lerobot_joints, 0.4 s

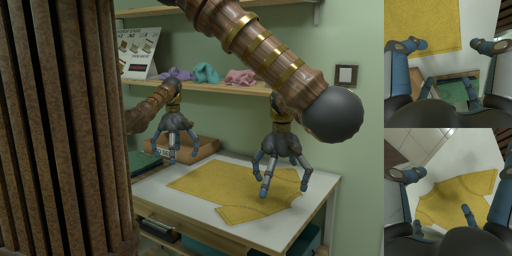R joints 107 54 -119 119 45 -87 -54, 407 -456 124, 0 0 -100, 23 97 0, 130, tips 0 -78 179, 144 0 159, 0 72 179, -144 0 159. L joints -89 29 81 101 -29 -104 19, 535 -11 135, 0 0 -100, -95 -30 0, 137, tips 0 80 179, 76 0 179, 0 -76 179, -76 0 179. Torso joints 524. Base. Camera -640 -568 617, 89 36 -28, 37 -93 -4
{"right_j1.pos": 106.7, "right_j2.pos": 53.6, "right_j3.pos": -118.8, "right_j4.pos": 118.7, "right_j5.pos": 44.5, "right_j6.pos": -86.7, "right_j7.pos": -53.5, "right_grip.pos": 67, "right_thumb_x.pos": 0.0, "right_thumb_y.pos": -78.4, "right_thumb_z.pos": 178.9, "right_index_x.pos": 144.3, "right_index_y.pos": 0.0, "right_index_z.pos": 158.8, "right_middle_x.pos": 0.0, "right_middle_y.pos": 71.7, "right_middle_z.pos": 178.6, "right_ring_x.pos": -144.3, "right_ring_y.pos": 0.0, "right_ring_z.pos": 158.8, "left_j1.pos": -89.3, "left_j2.pos": 28.7, "left_j3.pos": 81.4, "left_j4.pos": 101.4, "left_j5.pos": -29.2, "left_j6.pos": -104.0, "left_j7.pos": 18.9, "left_grip.pos": 70, "left_thumb_x.pos": 0.0, "left_thumb_y.pos": 80.1, "left_thumb_z.pos": 178.7, "left_index_x.pos": 76.0, "left_index_y.pos": 0.0, "left_index_z.pos": 178.8, "left_middle_x.pos": 0.0, "left_middle_y.pos": -76.3, "left_middle_z.pos": 178.8, "left_ring_x.pos": -76.0, "left_ring_y.pos": 0.0, "left_ring_z.pos": 178.8, "t1.pos": 524.2, "forward.pos": 0.0, "left.pos": 0.0, "turn_left.pos": 0.0}

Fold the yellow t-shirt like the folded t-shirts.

{"right_j1.pos": 105.0, "right_j2.pos": 57.3, "right_j3.pos": -124.4, "right_j4.pos": 121.9, "right_j5.pos": 44.4, "right_j6.pos": -83.1, "right_j7.pos": -43.9, "right_grip.pos": 63, "right_thumb_x.pos": 0.0, "right_thumb_y.pos": -72.2, "right_thumb_z.pos": 178.9, "right_index_x.pos": 146.7, "right_index_y.pos": 0.0, "right_index_z.pos": 157.6, "right_middle_x.pos": 0.0, "right_middle_y.pos": 68.8, "right_middle_z.pos": 178.5, "right_ring_x.pos": -146.7, "right_ring_y.pos": 0.0, "right_ring_z.pos": 157.6, "left_j1.pos": -90.3, "left_j2.pos": 26.1, "left_j3.pos": 80.2, "left_j4.pos": 101.6, "left_j5.pos": -26.1, "left_j6.pos": -104.5, "left_j7.pos": 11.7, "left_grip.pos": 63, "left_thumb_x.pos": 0.0, "left_thumb_y.pos": 73.1, "left_thumb_z.pos": 178.7, "left_index_x.pos": 68.6, "left_index_y.pos": 0.0, "left_index_z.pos": 178.8, "left_middle_x.pos": 0.0, "left_middle_y.pos": -68.4, "left_middle_z.pos": 178.8, "left_ring_x.pos": -68.6, "left_ring_y.pos": 0.0, "left_ring_z.pos": 178.8, "t1.pos": 523.2, "forward.pos": 0.0, "left.pos": 0.0, "turn_left.pos": 0.0}
